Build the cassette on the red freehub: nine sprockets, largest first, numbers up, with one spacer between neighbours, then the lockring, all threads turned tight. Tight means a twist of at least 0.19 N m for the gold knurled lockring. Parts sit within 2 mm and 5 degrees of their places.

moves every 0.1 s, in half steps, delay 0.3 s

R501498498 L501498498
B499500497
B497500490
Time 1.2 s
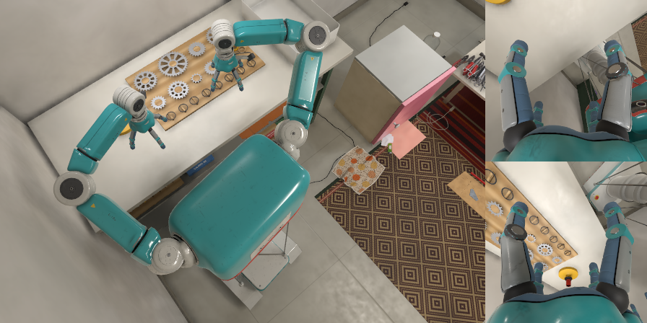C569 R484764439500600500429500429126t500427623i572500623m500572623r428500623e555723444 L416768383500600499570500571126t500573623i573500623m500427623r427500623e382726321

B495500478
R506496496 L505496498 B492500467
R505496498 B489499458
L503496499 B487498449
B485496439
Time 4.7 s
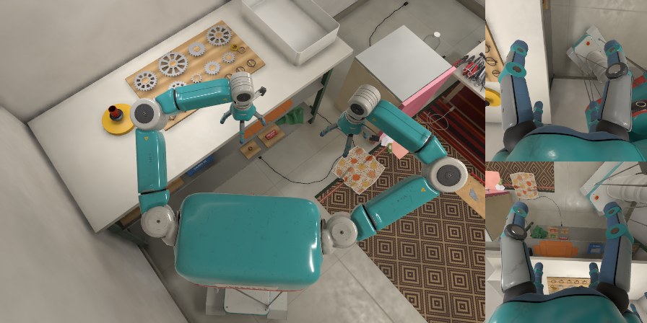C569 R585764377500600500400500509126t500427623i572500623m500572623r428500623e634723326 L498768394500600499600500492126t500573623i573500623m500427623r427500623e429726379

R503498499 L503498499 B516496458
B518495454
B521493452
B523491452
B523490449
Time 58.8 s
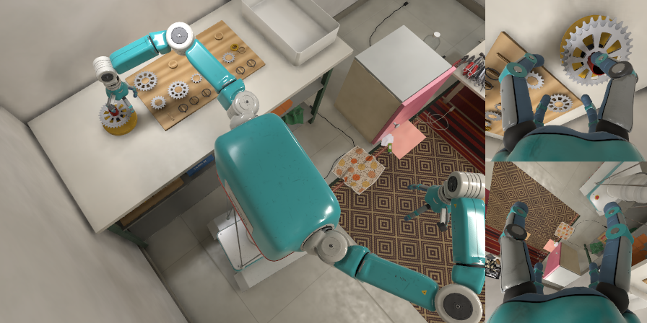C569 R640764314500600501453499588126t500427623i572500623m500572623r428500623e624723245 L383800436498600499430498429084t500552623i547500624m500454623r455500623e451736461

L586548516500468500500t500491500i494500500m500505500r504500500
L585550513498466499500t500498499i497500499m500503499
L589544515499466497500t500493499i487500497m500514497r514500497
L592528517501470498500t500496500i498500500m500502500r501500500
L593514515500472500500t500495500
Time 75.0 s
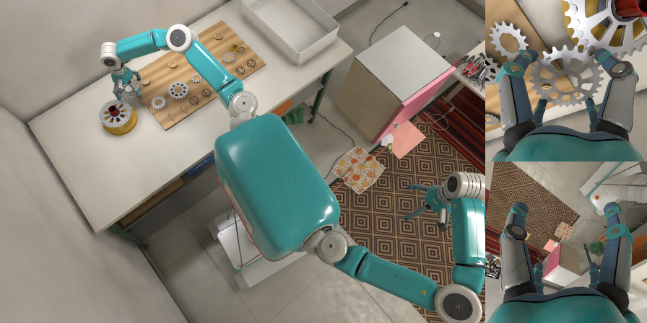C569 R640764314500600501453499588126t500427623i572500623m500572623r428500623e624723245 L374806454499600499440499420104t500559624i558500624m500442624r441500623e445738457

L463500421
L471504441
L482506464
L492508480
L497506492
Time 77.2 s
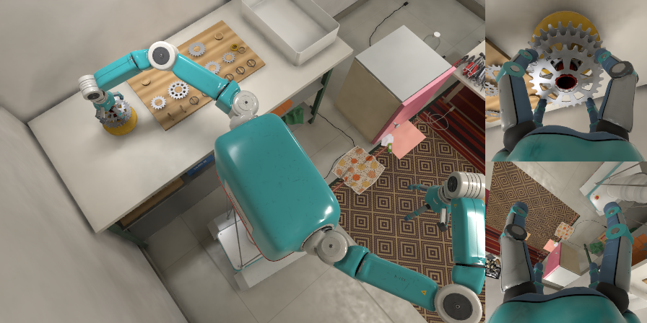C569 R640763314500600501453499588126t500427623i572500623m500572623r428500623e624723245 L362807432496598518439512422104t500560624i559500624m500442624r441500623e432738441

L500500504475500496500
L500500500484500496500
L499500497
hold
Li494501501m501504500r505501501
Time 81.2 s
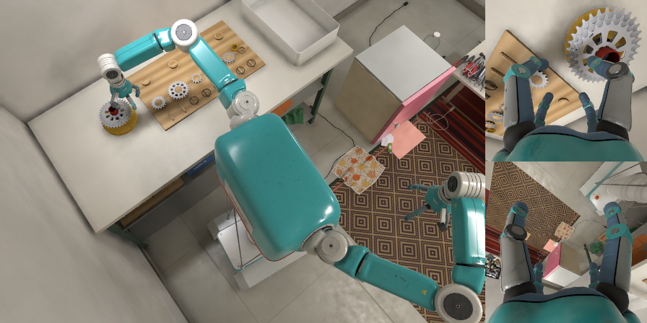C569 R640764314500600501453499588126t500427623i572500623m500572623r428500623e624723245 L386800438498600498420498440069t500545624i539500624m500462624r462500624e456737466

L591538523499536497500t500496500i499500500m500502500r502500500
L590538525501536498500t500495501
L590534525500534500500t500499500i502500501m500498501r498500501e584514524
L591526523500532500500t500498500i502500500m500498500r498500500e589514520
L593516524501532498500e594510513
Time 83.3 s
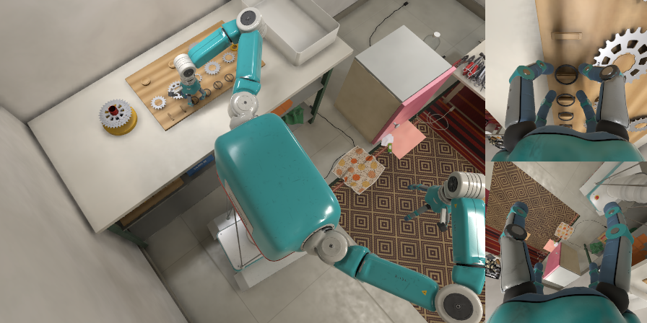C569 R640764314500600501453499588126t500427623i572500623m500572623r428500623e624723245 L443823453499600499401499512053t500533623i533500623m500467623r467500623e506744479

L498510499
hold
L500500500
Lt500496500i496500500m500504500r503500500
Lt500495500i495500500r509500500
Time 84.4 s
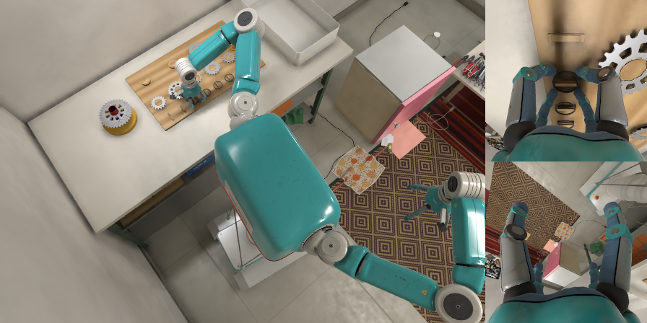C569 R640764314500600501453499588126t500427623i572500623m500572623r428500623e624723245 L443827453499600499401499512041t500527623i527500623m500472623r472500623e505745479

hold
hold
L498490499
L498480499
L495468497
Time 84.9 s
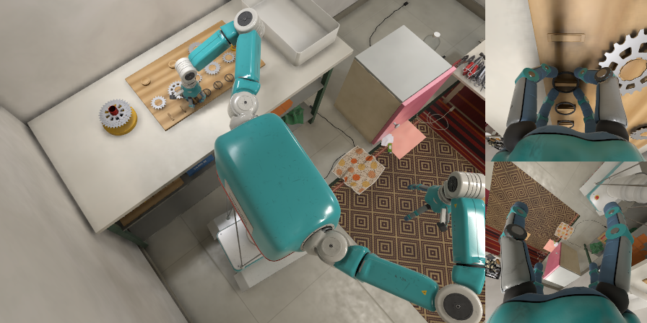C569 R640764314500600501453499588126t500427623i572500623m500572623r428500623e624723245 L443827453499600499401499512038t500525623i526500623m500474623r474500623e505745479

L483458494
L453458486500492500500
L424464478500484500500
L406474473500478500500
L404482472500474500500
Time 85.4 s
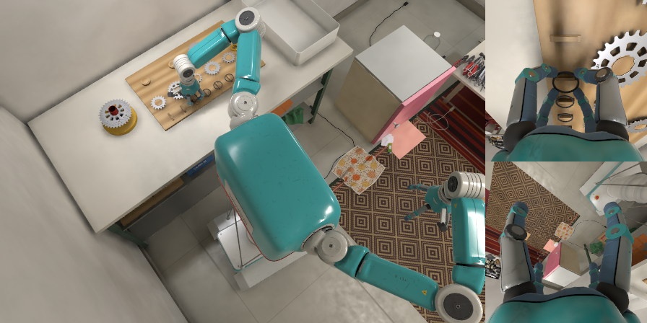C569 R640764314500600501453499588126t500427623i572500623m500572623r428500623e624723245 L440819453499600499401499511038t500525623i526500623m500474623r474500623e502743479

L407480471500472500500
L407474471500470500500
L407470471500468500500
L409468472499466502500
L408466474499466502500
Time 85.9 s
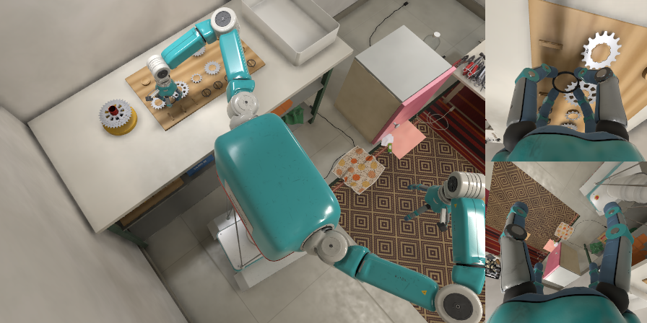C569 R640764314500600501453499588126t500427623i572500623m500572623r428500623e624723245 L415813445500600499401500488038t500525623i526500623m500474623r474500623e476741476

L408466474502466501500
L409470472502466501500
L409476472499466502500
L406484473499468502500
L408494474500470500500
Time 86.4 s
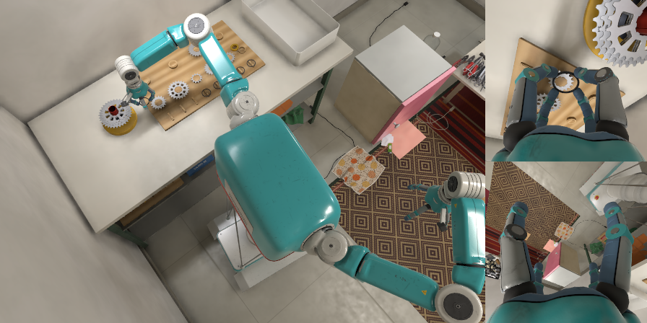C569 R640764314500600501453499588126t500427623i572500623m500572623r428500623e624723245 L387803437500600499411499454038t500525623i526500623m500474623r474500623e454737464

L420500476500472500500
L439504483501476503500
L462506492501482503500
L478506496501488503500
L490504497500494500500
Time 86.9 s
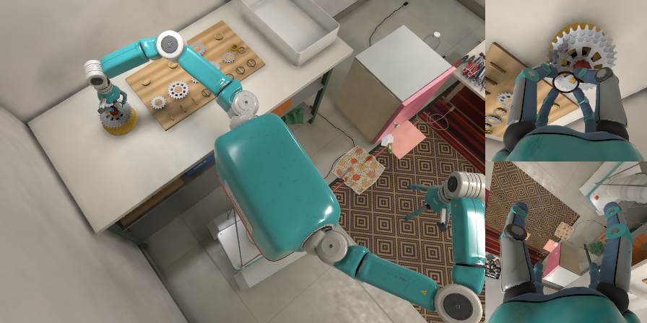C569 R640763314500600501453499588126t500427623i572500623m500572623r428500623e624723245 L366802430500600498426499433038t500525623i526500623m500474623r474500623e435737445

L497502501500498500500
L499500502
hold
hold
L500502500513500500500
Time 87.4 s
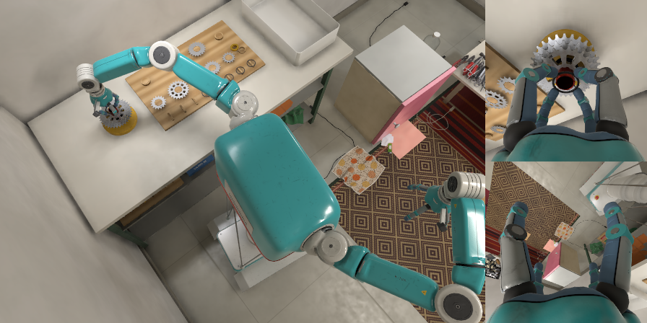C569 R640764314500600501453499588126t500427623i572500623m500572623r428500623e624723245 L362804430499600499432499427038t500525623i526500623m500474623r474500623e433739442

L502504501525500499500
L500504500530500499500
L498504499527500500500
L499506502517500502500
L500506504
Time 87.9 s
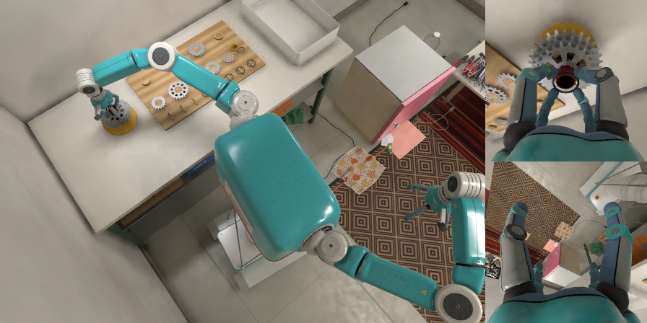C569 R640764314500600501453499588126t500427623i572500623m500572623r428500623e624723245 L362805430500599514431510428038t500525623i526500623m500474623r474500623e431738439

L501504507500500500500
L499500506
L500498504
L500498504498500499500
L499500506488500501500
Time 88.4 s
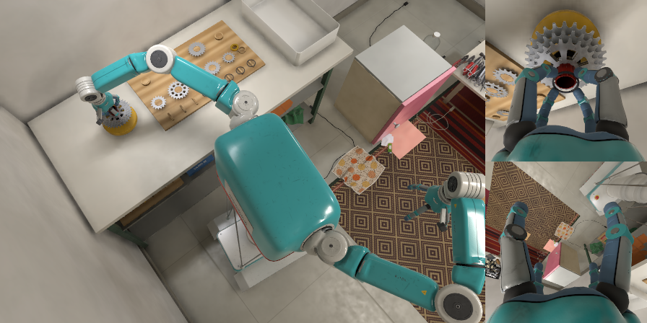C569 R640764314500600501453499588126t500427623i572500623m500572623r428500623e624723245 L362806431499598521431515429038t500525623i526500623m500474623r474500623e431738438

L499500506478500500500
L499500506474500498500
L499502506476500499500
L499502502484500501500
hold
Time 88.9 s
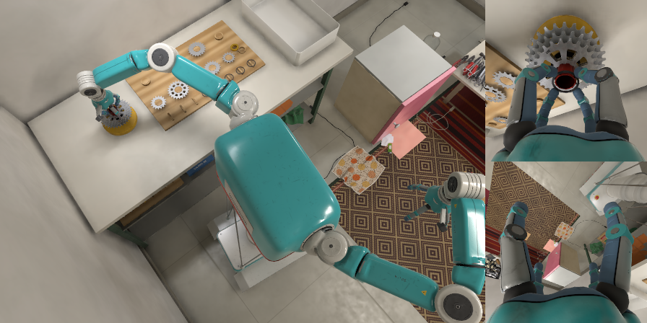C569 R640764314500600501453499588126t500427623i572500623m500572623r428500623e624723245 L362807432500600507432505427038t500525623i526500623m500474623r475500623e432739441

L500498500498500499500
hold
hold
L501502498
L501504498i496501498m501502499r501501499
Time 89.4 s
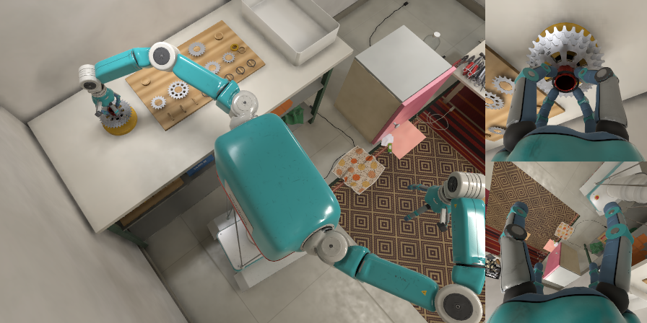C569 R640764314500600501453499588126t500427623i572500623m500572623r428500623e624723245 L362807432500600500432500427038t500525623i526500623m500474623r475500623e432740442

L501506498
L501506498
L500508500
L500510500
L498510499
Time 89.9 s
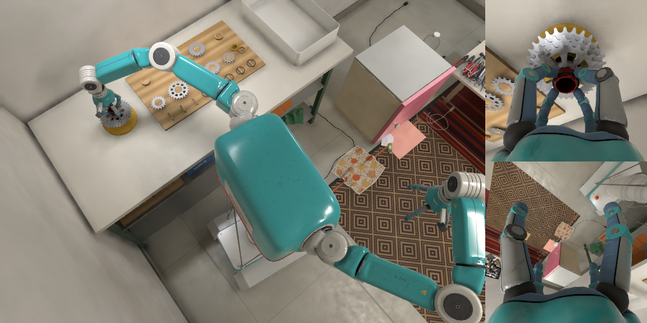C569 R640764314500600501453499588126t500427623i572500623m500572623r428500623e624723245 L362808432500600500432500427038t500525623i525500622m500474622r474500622e432740442

L498508499t500499500i498500500m501502500
Li499500500m500501500r501500500
Lt500501500i501500500m500499500r499500500
Lt500502500i502500500m500498500r497500500
Lt500504500i503500500m500496500r496500500
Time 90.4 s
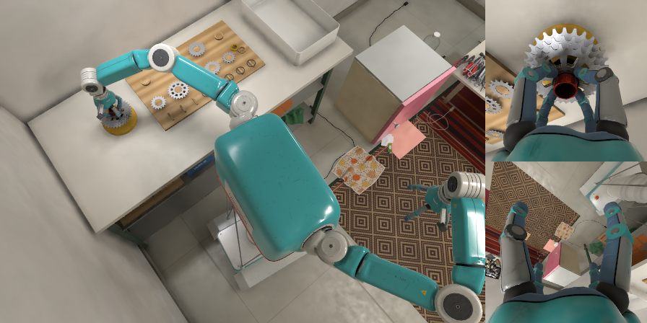C569 R640764314500600501453499588126t500427623i572500623m500572623r428500623e624723245 L362811432500600500432500427039t500525623i526500623m500473623r474500622e432741442

L500498500i503500500r497500500
Lt500503500m500498500
Lt500502500i502500500
Lr499500500
Lt500501500m500499500
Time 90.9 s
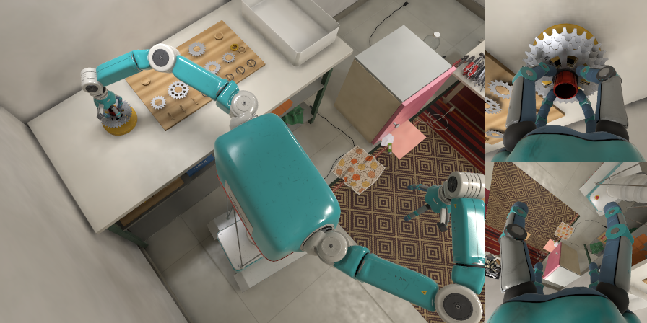C569 R640764314500600501453499588126t500427623i572500623m500572623r428500623e624723245 L362811432500600500432500427047t500530623i530500623m500470623r470500623e432741442

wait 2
L500482500t500508500i509500501m500492501r491500501
L502466501t500517500i517500501m500483501r483500501
L507454504t500524500i524500500m500476500r476500500
L521452511500498500500t500522500i523500500m500477500r477500500
L548464529500496500500i516500499m500485499
L574480544500494500500m500492499
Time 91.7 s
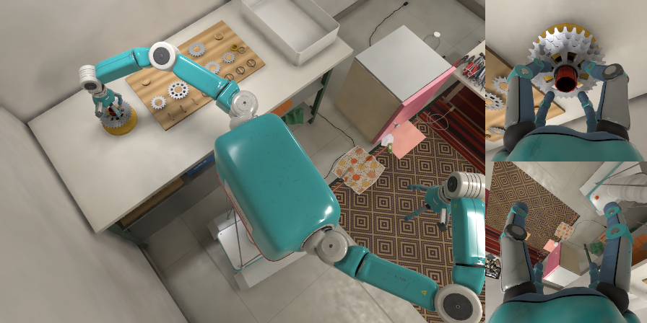C569 R640764314500600501453499588126t500427623i572500623m500572623r428500623e624723245 L363805432500600500432500427078t500546624i544500624m500455624r455500624e433739443

L587492550498494499500
L588498548498494499500
L584510546500494500500
L581524547501492498500e579516557
L580538546499492497500
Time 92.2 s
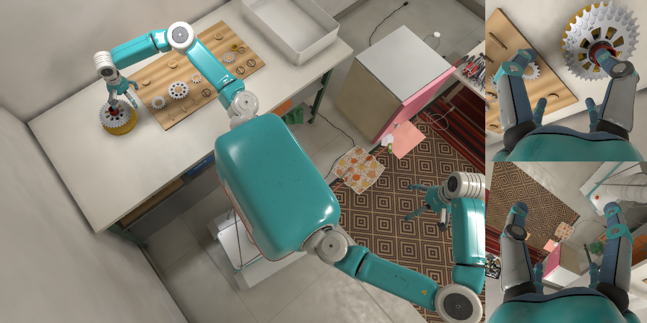C569 R640764314500600501453499588126t500427623i572500623m500572623r428500623e624723245 L382800443499600500436499424107t500560623i560500623m500440623r440500624e451736462

L575546542498492499500
L576546545500494500500
L578538546500494500500
L583524548500492500500
L581512547500492500500
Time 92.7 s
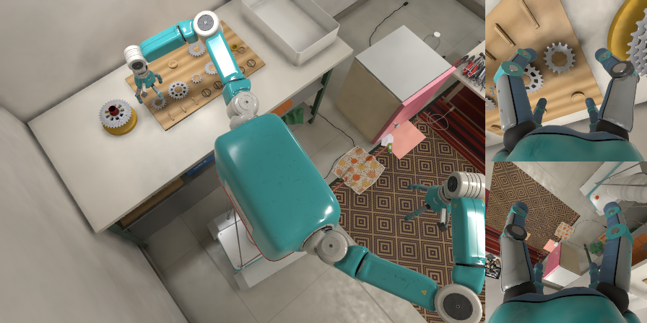C569 R640763314500600501453499588126t500427623i572500623m500572623r428500623e624723245 L404811455499600500441499419107t500560623i560500623m500440623r440500624e472741475

L568512538499494497500e569516514
L549518527499496497500e549516509
L526522515500496500500e525506504
L508518506500496500500
L500510500
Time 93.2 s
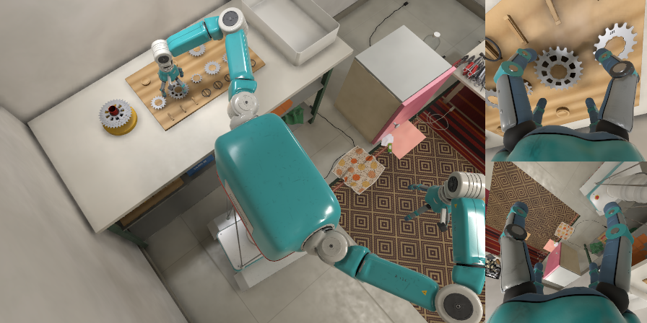C569 R640764314500600501453499588126t500427623i572500623m500572623r428500623e624723245 L423817467499600499446499416107t500560623i560500623m500440623r440500624e492744480

L498504499
hold
hold
hold
hold
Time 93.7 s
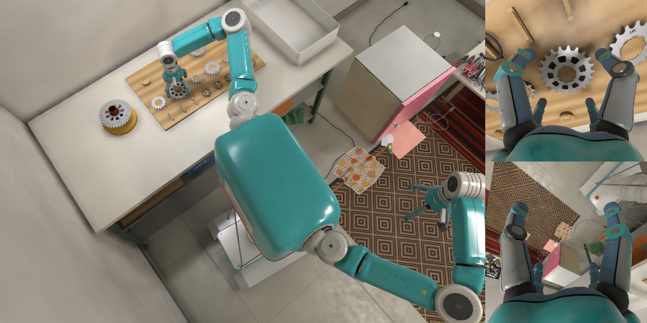C569 R640764314500600501453499588126t500427623i572500623m500572623r428500623e624723245 L425820467499600499448499415107t500560623i560500623m500440623r440500624e493744480

L498508499500504500500
L498518499500506500500
L497522501502508501500
L500522500502508501500
L500516500500508500500
L498510499500508500500
L498504499
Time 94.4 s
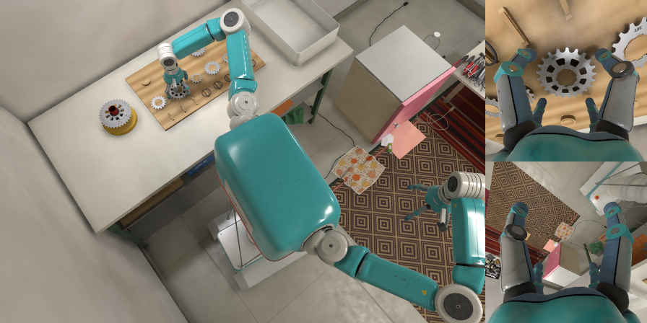C569 R640764314500600501453499588126t500427623i572500623m500572623r428500623e624723245 L424824468499600500443499418107t500560623i560500623m500440623r440500624e491745480

hold
hold
Lt500494500i495500500m500505500r507500500
Lr509500500
Li495500500m500505500r504500499
Li495500500m500505500r504500499
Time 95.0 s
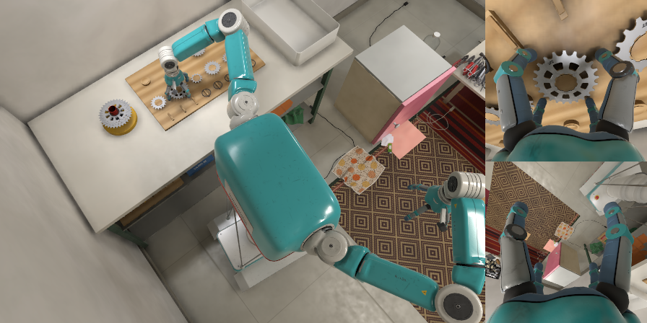C569 R640764314500600501453499588126t500427623i572500623m500572623r428500623e624723245 L424826467499600500440499420107t500560623i560500623m500440623r440500624e491745480

Li495500500m500505500r503500500
Lt500499500
Lt500497499i499500500m500501500r501500500
Lt500499500i497500500m500503500r503500500
Lt500498500i493500500m500507500r506500500
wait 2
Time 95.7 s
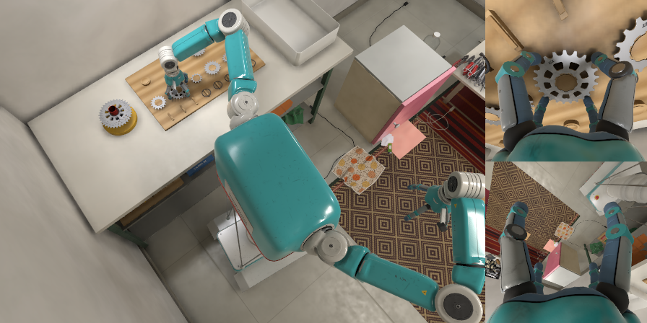C569 R640764314500600501453499588126t500427623i572500623m500572623r428500623e624723245 L424826467499600500440499420093t500554623i553500623m500448623r447500623e491745480

Lm500505500
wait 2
L500490500
L498480499
L496468496
L485458490
L459456475
L431462459
L418472450
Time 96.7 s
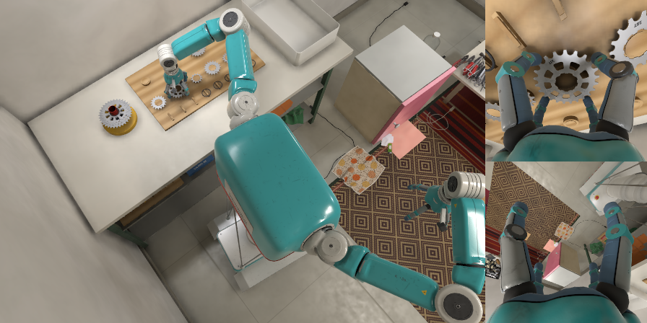C569 R640764314500600501453499588126t500427623i572500623m500572623r428500623e624723245 L423820467499600500440499420093t500554623i553500623m500448623r447500623e491744479

L416478449
L419472451
L421462452500502500500
L421456452
L421456452
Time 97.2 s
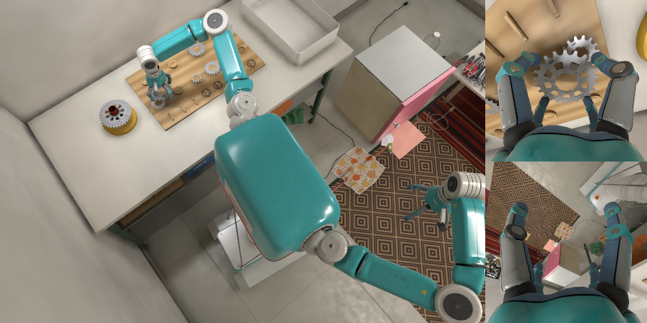C569 R640764314500600501453499588126t500427623i572500623m500572623r428500623e624723245 L404813455499600500440499420093t500554623i553500623m500448623r447500623e470740474

L421464452
L418472450
L416486449
L418496450
L431502459i495501500r506501500
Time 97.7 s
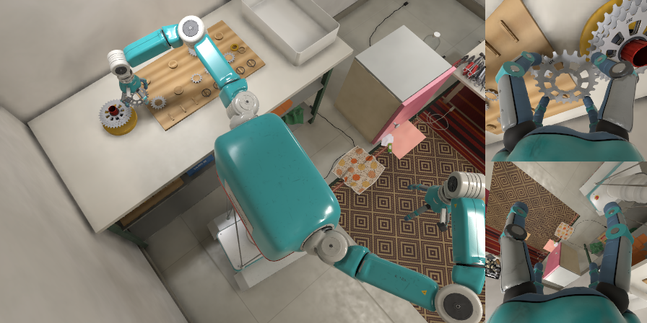C569 R640764314500600501453499588126t500427623i572500623m500572623r428500623e624723245 L383803442500600499439499421093t500554623i553500623m500448623r447500623e449736460

L446504469
L467506481
L481506488501502503500i494501501r506501501
L491504496
hold
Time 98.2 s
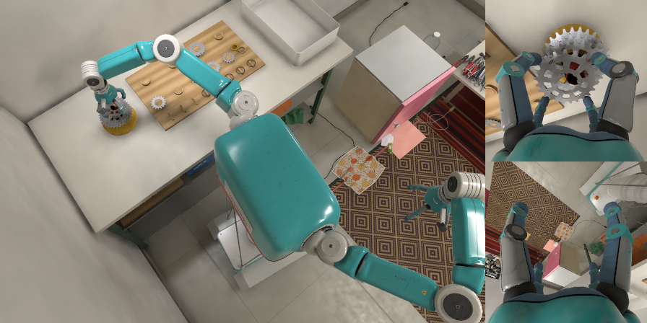C569 R640763314500600501453499588126t500427623i572500623m500572623r428500623e624723245 L364803431500600499439499421093t500554623i553500623m500448623r448500623e434737443

Lt500497500i494501500r506501500
Li495501500m500504501r506501500
L500498500i495501500r506501500
Li494501500r505501500
hold
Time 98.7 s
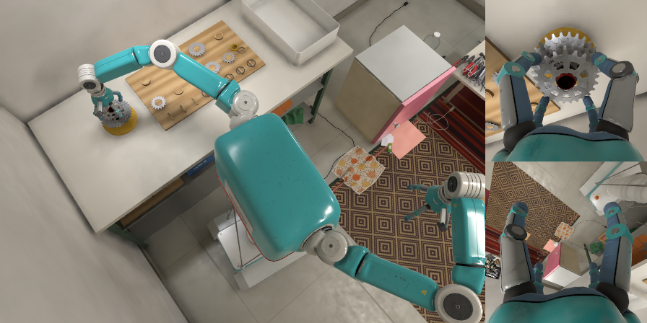C569 R640764314500600501453499588126t500427623i572500623m500572623r428500623e624723245 L362804430499600500439499421093t500554623i553500623m500448623r448500623e433738443

hold
L500500500511500501500i494501500r506501500
L500500500521500504500
L499502497527498504500
L498504499525498504500
L499506502517500502500
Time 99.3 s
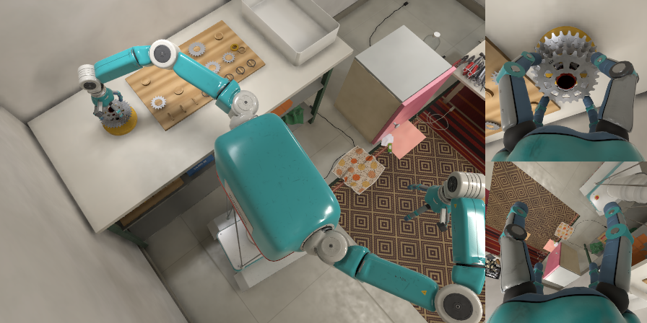C569 R640764314500600501453499588126t500427623i572500623m500572623r428500623e624723245 L362804430498600505439503421093t500554623i553500623m500448623r448500623e433737442

L501504503
L500502504
L499500506
L499498506i495501500r506501500
L499498506498500499500
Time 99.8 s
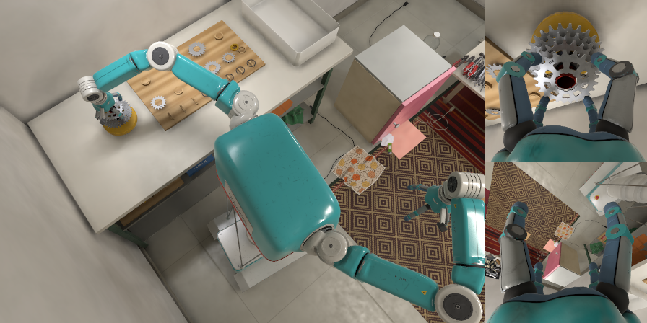C569 R640763314500600501453499588126t500427623i572500623m500572623r428500623e624723245 L362806431496598520439513422093t500554623i553500623m500448623r448500623e432737440

L499498506487500498500i494501501r506501500
L499498506477500497500i494501501r505501500
L500500504474500498500i493501501m500504500r505501500
L500500504475500496500i493501500r504501500
L499500502484500496500i493501500r504501500
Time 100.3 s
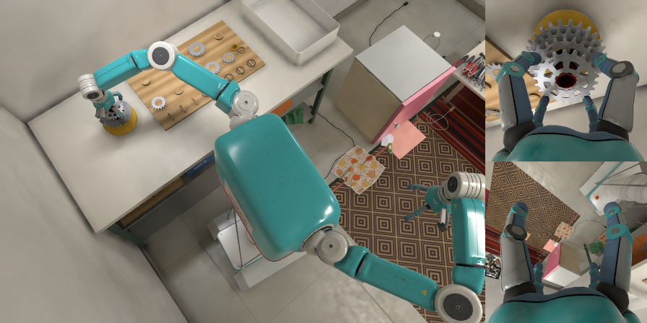C569 R640764314500600501453499588126t500427623i572500623m500572623r428500623e624723245 L362806432497599514439509421093t500554623i554500623m500448624r449500623e433738442

L499500497i494501500r505501500
Li494501500r505501500
L501498498i494501500r505501500
Li494501500r505501500
Li494501500r505501500
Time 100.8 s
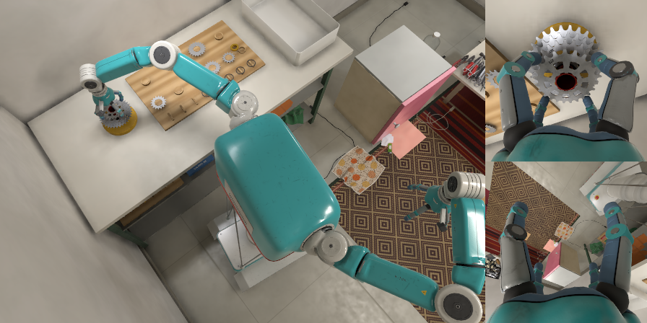C569 R640764314500600501453499588126t500427623i572500623m500572623r428500623e624723245 L362807432499600499439499421093t500554623i553500623m500448623r448500623e433739443

Li494501500r506501500
L498500499i494501500r506501500
L501502498i494501500r506501500
L501504498i494502500r506501500
L500506500i495502500r506502500
L500510500i495502500r506502500
L500510500i495502500r506502500
